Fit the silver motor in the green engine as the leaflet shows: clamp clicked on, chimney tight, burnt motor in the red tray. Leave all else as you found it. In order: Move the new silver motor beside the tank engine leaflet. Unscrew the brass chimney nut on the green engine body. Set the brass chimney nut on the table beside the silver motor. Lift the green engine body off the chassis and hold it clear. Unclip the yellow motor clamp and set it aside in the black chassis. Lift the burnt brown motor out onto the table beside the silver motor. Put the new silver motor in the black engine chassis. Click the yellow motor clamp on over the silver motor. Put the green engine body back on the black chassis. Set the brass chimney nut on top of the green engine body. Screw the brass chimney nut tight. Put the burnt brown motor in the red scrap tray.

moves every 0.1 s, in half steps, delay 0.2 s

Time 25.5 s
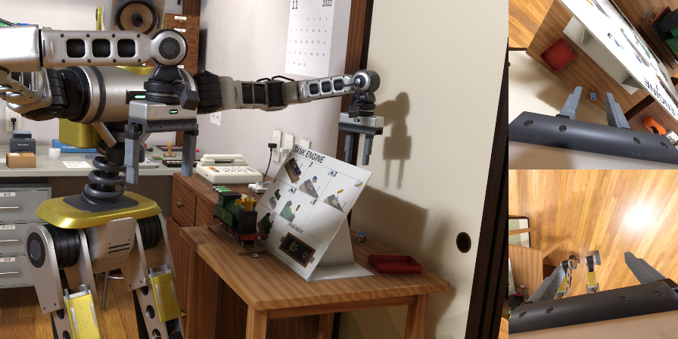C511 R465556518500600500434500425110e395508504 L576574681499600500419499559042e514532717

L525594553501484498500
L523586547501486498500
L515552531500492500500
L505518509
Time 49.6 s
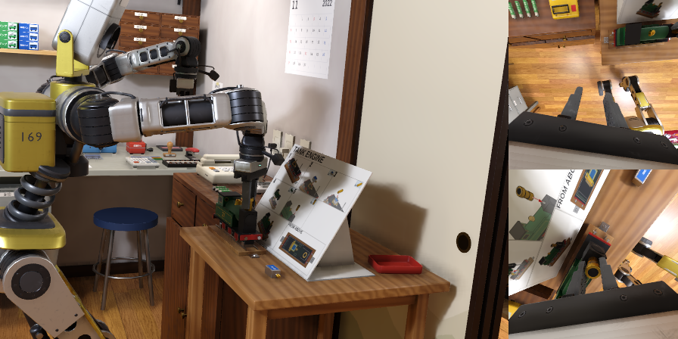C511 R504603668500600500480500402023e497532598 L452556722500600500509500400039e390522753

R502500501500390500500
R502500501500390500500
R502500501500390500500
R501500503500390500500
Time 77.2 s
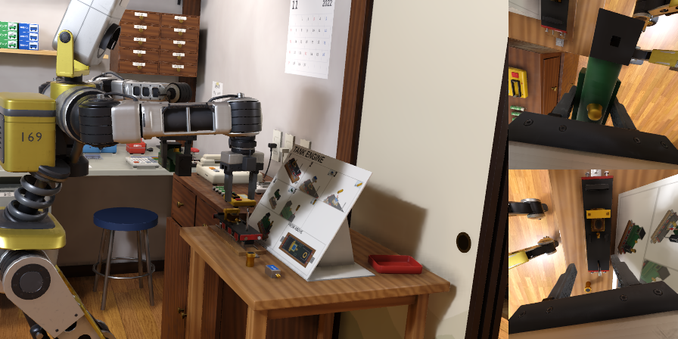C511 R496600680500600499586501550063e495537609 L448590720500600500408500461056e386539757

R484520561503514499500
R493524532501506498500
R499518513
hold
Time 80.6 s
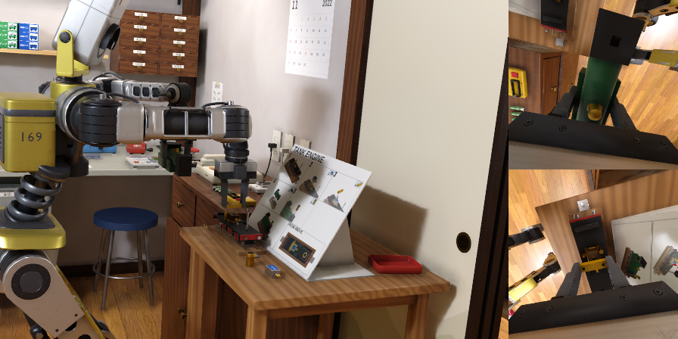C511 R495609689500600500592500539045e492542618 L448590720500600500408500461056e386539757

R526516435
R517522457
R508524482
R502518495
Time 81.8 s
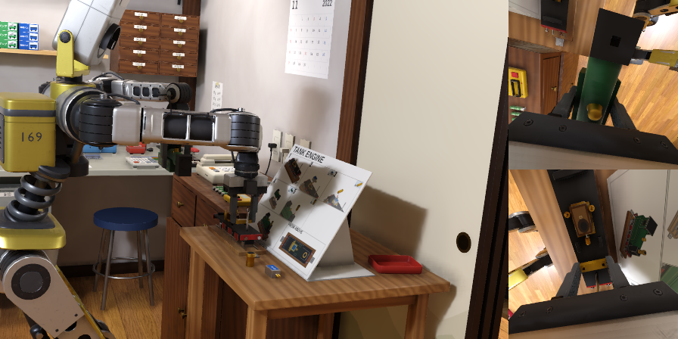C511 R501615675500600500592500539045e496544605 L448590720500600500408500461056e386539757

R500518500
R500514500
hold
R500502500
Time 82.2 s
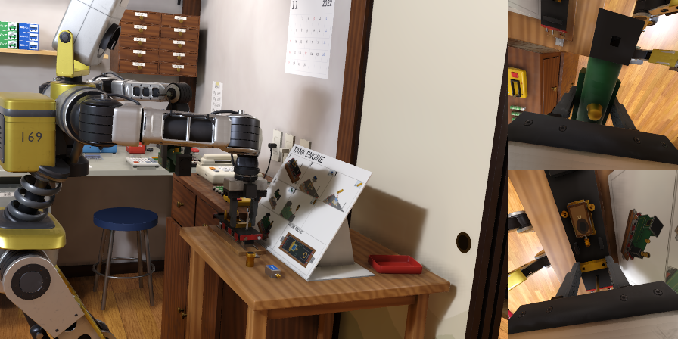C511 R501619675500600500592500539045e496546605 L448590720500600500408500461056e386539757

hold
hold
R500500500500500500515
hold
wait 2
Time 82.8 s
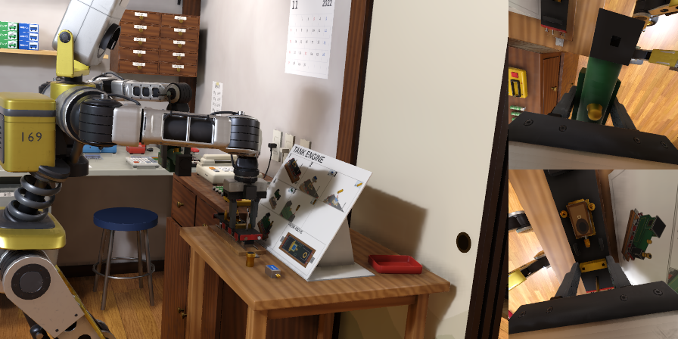C511 R501619675500600500592500539060e496546605 L448590720500600500408500461056e386539757

R500490500
R499474502
R494462515500500500480
R485460535
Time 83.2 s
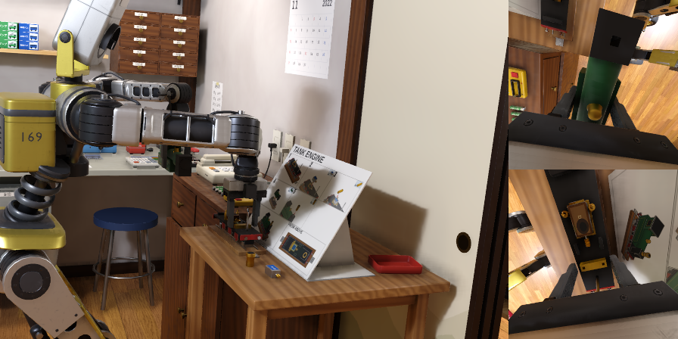C511 R501616675500600500592500539060e496545605 L448590720500600500408500461056e386539757

R477462551
R473468560
R477482553
R485502535
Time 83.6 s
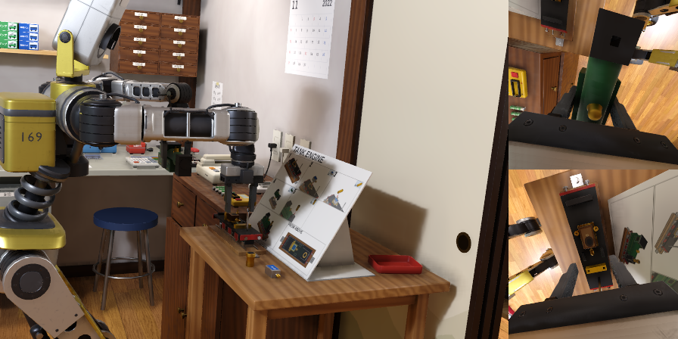C511 R497608685500600500592500539040e493542614 L448590720500600500408500461056e386539757

R493512516
hold
hold
R500500500
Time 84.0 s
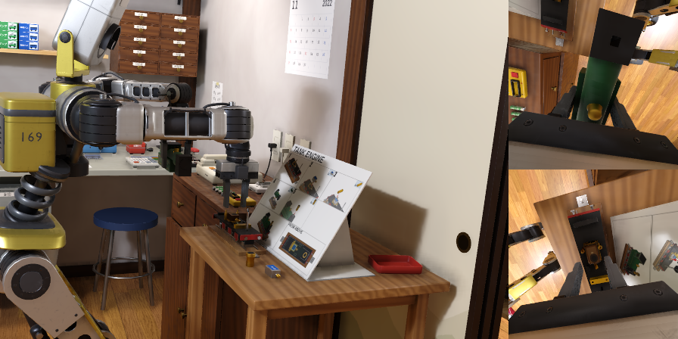C511 R494609690500600500592500539040e491543619 L448590720500600500408500461056e386539757

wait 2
R500518500
R500534500
R500538500
R500530500
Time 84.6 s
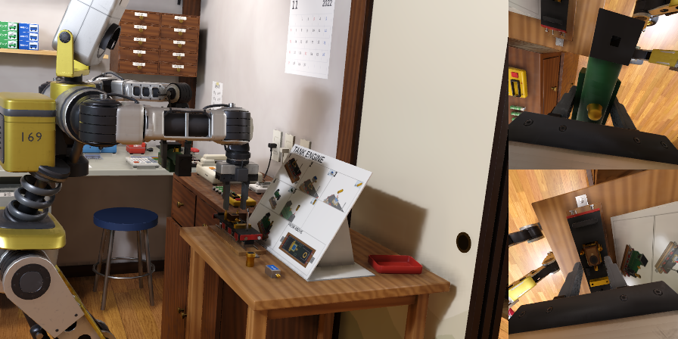C511 R494613690500600500592500539040e491545619 L448590720500600500408500461056e386539757

R500518500
R502506501
hold
hold
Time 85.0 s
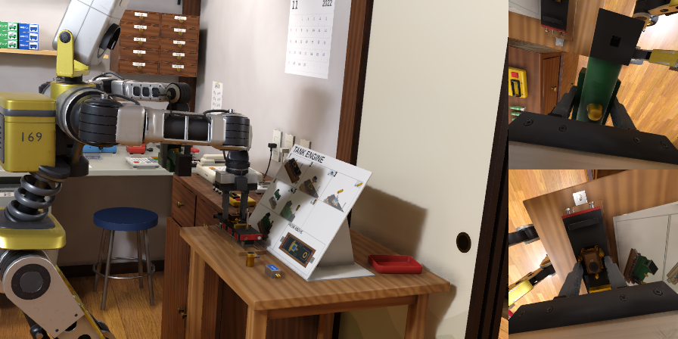C511 R495617690500600500592500539040e490547620 L448590720500600500408500461056e386539757

R498500499500500500460
hold
hold
hold
hold
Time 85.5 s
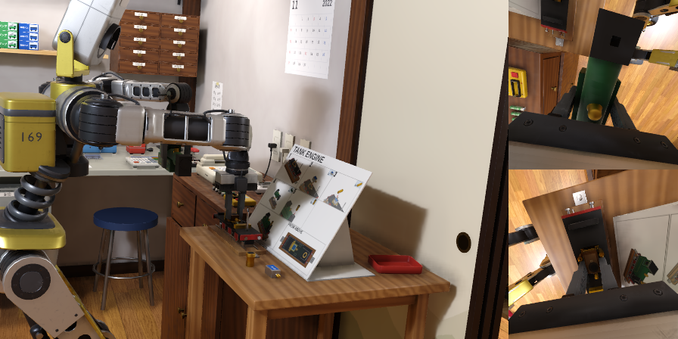C511 R495617690500600500592500539023e490547620 L448590720500600500408500461056e386539757

hold
R500482500
R501462498
R504444486e510462483
R507436470
R512438444
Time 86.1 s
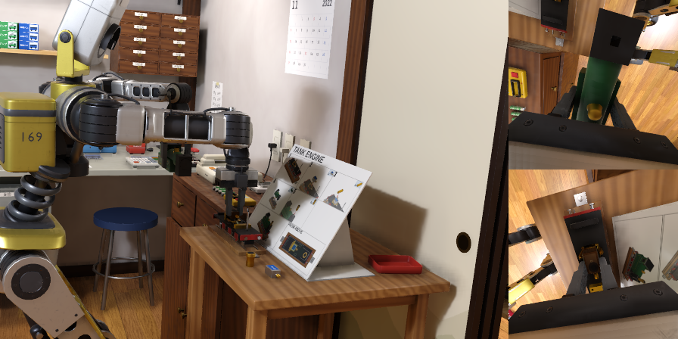C511 R495612690500600500592500539023e491543618 L448590720500600500408500461056e386539757

R515448421
R519464408
R520482401
R520502400
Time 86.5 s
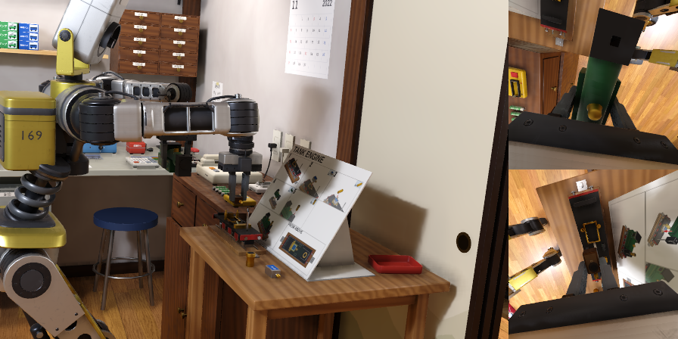C511 R497599676500600501592499539023e497535601 L448590720500600500408500461056e386539757

R520520400
R520532401
R519538403
R518540405
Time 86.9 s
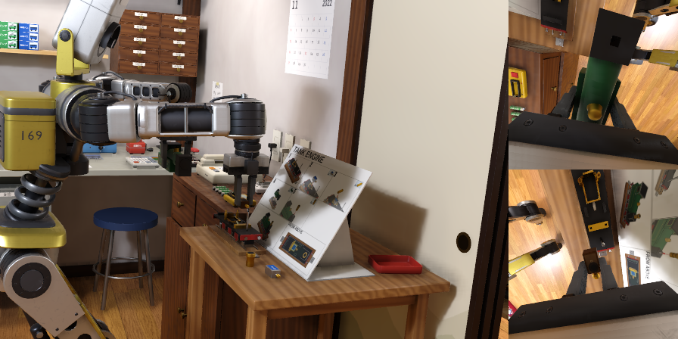C511 R502601654500600501592500539023e498537580 L448590720500600500408500461056e386539757

R518540405e482510418
R520540406
R520540406
R520540406
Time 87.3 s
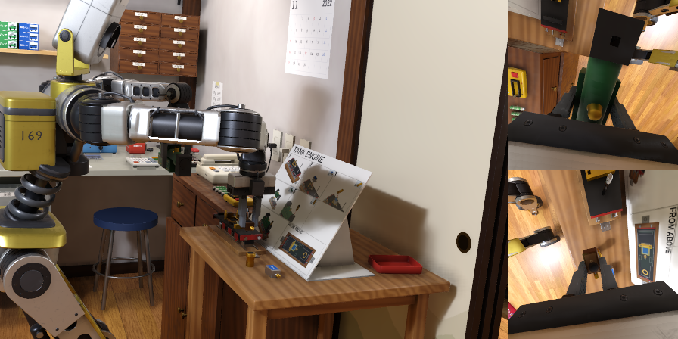C511 R506610633500600500592500539023e494540561 L448590720500600500408500461056e386539757

R517540407
R517538411
R515536421
R511534446
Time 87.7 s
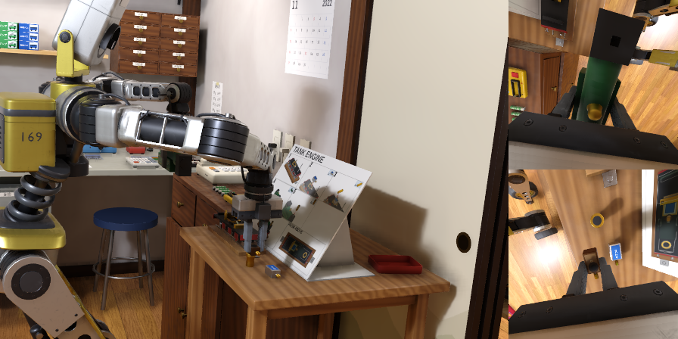C511 R510619613500600500592500539023e486543545 L448590720500600500408500461056e386539757

R506530472
R502518490
R502506496
hold
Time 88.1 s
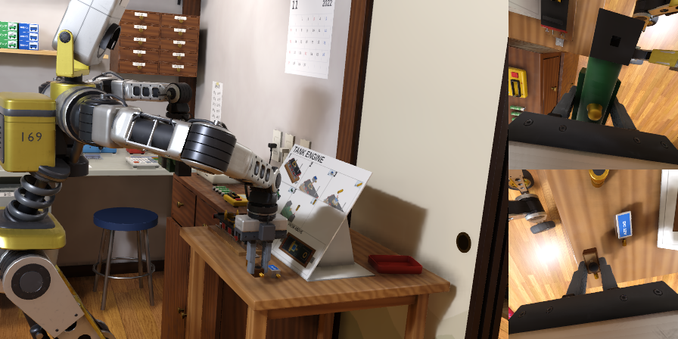C511 R512626603500600500592500539023e483545541 L448590720500600500408500461056e386539757

R500500500
hold
hold
R499508502
R500518500
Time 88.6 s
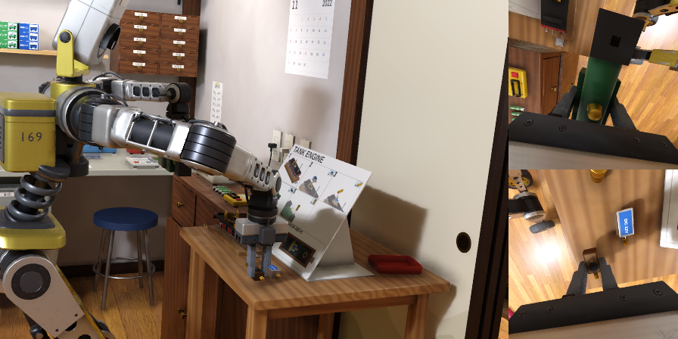C511 R512626602500600500592500539023e483545541 L448590720500600500408500461056e386539757

R500520500
R500516500
R500508500
hold
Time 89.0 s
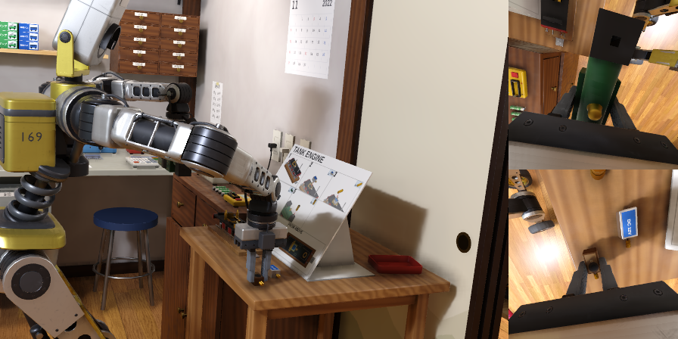C511 R512630602500600500592500539023e484546542 L448590720500600500408500461056e386539757

hold
R500502500500500500514
hold
hold
hold
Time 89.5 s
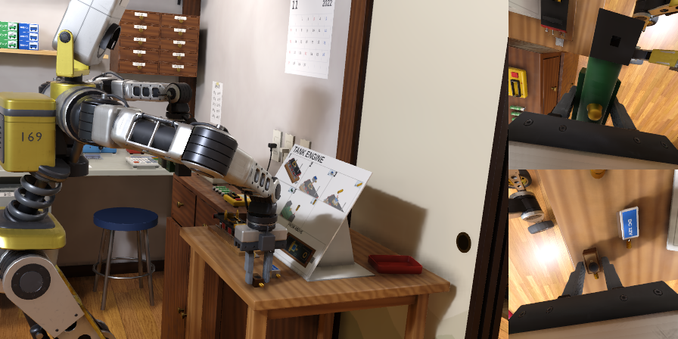C511 R512631602500600500592500539037e484547542 L448590720500600500408500461056e386539757

R499490502
R501472503e499488497
R510462517500500500505e509482510
R522468538
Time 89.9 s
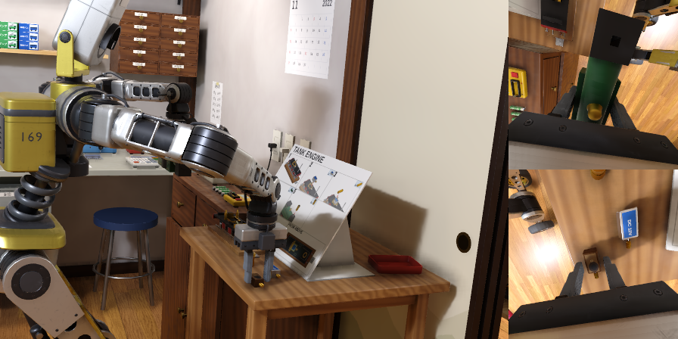C511 R512628603500600500592500539037e484545542 L448590720500600500408500461056e386539757

R533476558
R539484570
R534494561
R522510538
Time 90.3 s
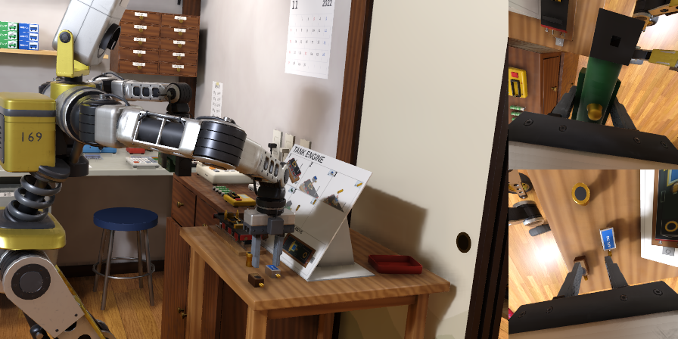C511 R519622614500600500592500539042e490544552 L448590720500600500408500461056e386539757

R510516517
hold
R502502501
hold
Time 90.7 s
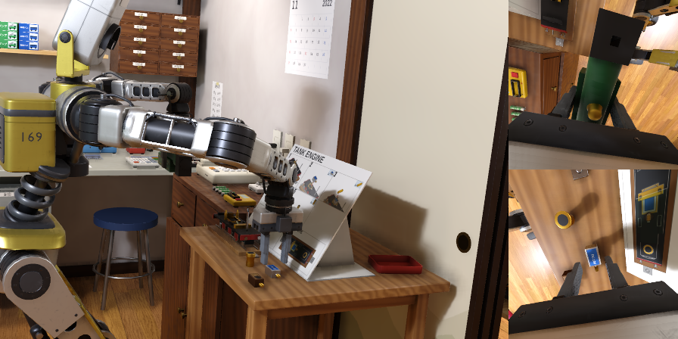C511 R522624620500600500592500539042e493545558 L448590720500600500408500461056e386539757

hold
hold
R501512498
R503524497
R501528498
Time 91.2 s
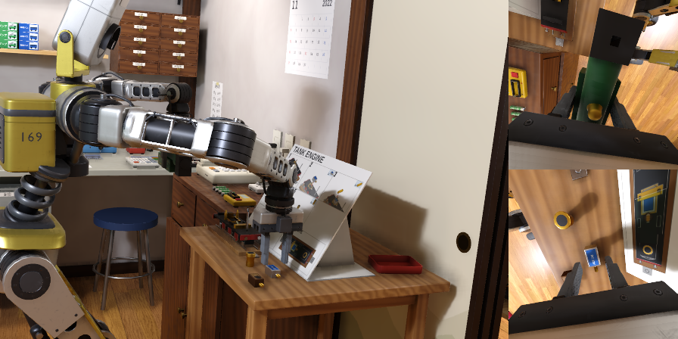C511 R522625620500600500592500539042e493545558 L448590720500600500408500461056e386539757

R500524500
R500514500
hold
R500500500
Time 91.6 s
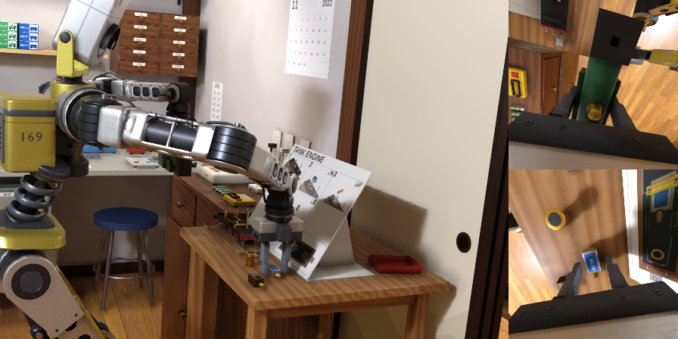C511 R522630619500600500592500539042e493548559 L448590720500600500408500461056e386539757

R500500500500500500460
R500500500500500500460
R500500500500500500477
hold
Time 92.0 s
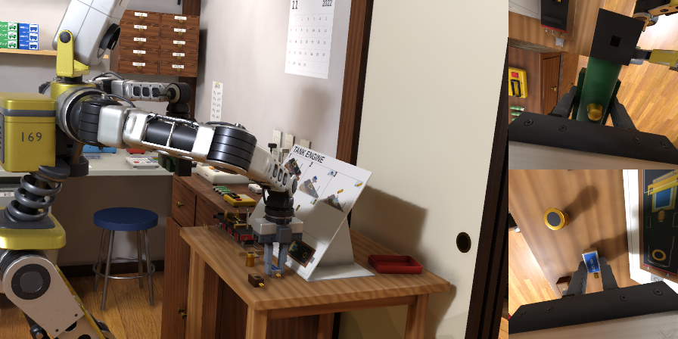C511 R522630619500600500592500539023e493548559 L448590720500600500408500461056e386539757

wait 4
R498482505
R494462513
R486448537
R474444563
R469438580e519472552
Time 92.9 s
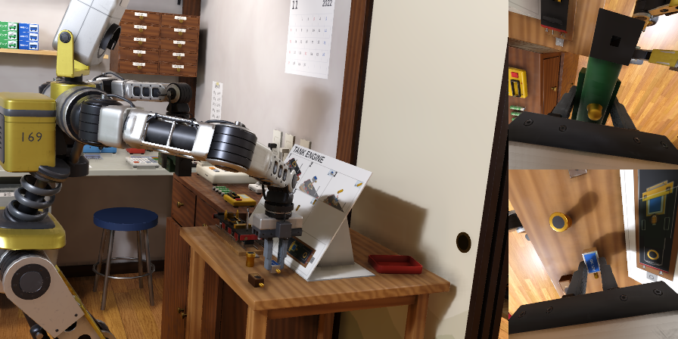C511 R521625621500600500592500539023e494545560 L448590720500600500408500461056e386539757

R467438584e516472562
R466438586e514472567
R466440588
R465440589
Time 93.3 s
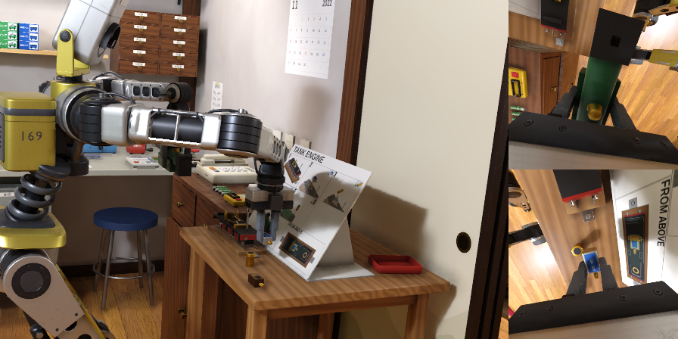C511 R514612639500600500592500539023e497539573 L448590720500600500408500461056e386539757

R463446589
R462462595
R460482600
R460504600
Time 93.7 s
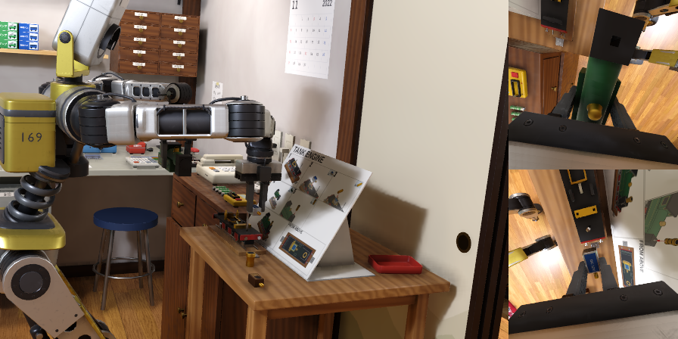C511 R507599659500600500592500539023e498535591 L448590720500600500408500461056e386539757

R461520599
R464538591
R470554578
R483554549
